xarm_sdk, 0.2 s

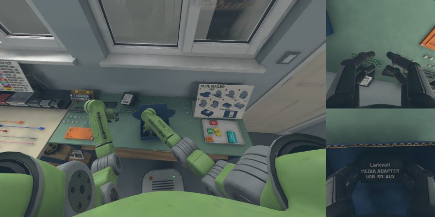R 450 62 23, 0 0 -100, -1 100 0, 93, tips 18 -55 147, 18 54 147, -18 53 147, -18 -55 147. L 518 346 141, 26 4 -97, -17 99 -1, 26, tips 18 21 147, 18 -21 147, -18 -21 147, -18 21 146. Base. Camera 104 -3 858, 56 -4 -83, -6 -100 0
right.set_servo_cartesian([450.4, 62.4, 23.0, -179.9, 0.0, -179.3])
right.set_gripper_position(624)
right.move_thumb(18.4, -54.7, 147.1)
right.move_index(18.4, 53.9, 147.0)
right.move_middle(-18.4, 53.4, 146.8)
right.move_ring(-18.4, -55.0, 146.6)
left.set_servo_cartesian([518.3, 346.5, 141.3, -179.7, 15.0, -170.1])
left.set_gripper_position(172)
left.move_thumb(18.3, 20.7, 146.8)
left.move_index(18.4, -20.8, 146.7)
left.move_middle(-18.4, -20.8, 146.6)
left.move_ring(-18.4, 20.7, 146.3)
base.move(0.0, 0.0, 0.0)

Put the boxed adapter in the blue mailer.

right.set_servo_cartesian([457.5, 62.0, 23.1, -179.9, 0.0, -179.4])
right.set_gripper_position(521)
right.move_thumb(18.4, -41.0, 147.2)
right.move_index(18.4, 32.3, 147.0)
right.move_middle(-18.4, 30.8, 146.3)
right.move_ring(-18.4, -30.5, 146.5)
left.set_servo_cartesian([518.7, 346.4, 141.1, -179.7, 15.0, -170.1])
left.set_gripper_position(173)
left.move_index(18.4, -21.1, 146.2)
left.move_middle(-18.4, -21.0, 147.0)
left.move_ring(-18.4, 20.9, 146.3)
base.move(-3.0, 0.0, 0.0)
